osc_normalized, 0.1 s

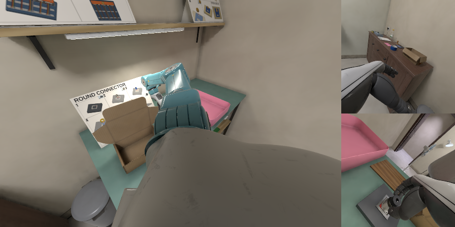R 185 -681 86, 0 -1 -100, -75 66 -1, 32, tips 15 23 125, 24 70 125, 7 70 125. L 415 194 146, 38 -77 -52, -86 -50 11, 96, tips 15 12 123, 21 -106 124, 4 -106 125. Base. Head -86 39. Camera 86 -86 566, 6 -77 -63, -100 -8 0

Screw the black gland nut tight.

[-0.004, 0.003, 0.000, 0.002, 0.006, 0.278, 0.33, 0.000, 0.000, 0.000, 0.000, 0.000, 0.000, 0.000, 0.000, 0.000, 0.000, 0.000, 0.000, 0.000, 0.000, 0.000, -1.00, 0.000, 0.000, 0.000, 0.000, 0.000, 0.000, 0.000, 0.000, 0.000, 0.000, 0.000, 0.000, 0.000, 0.000]
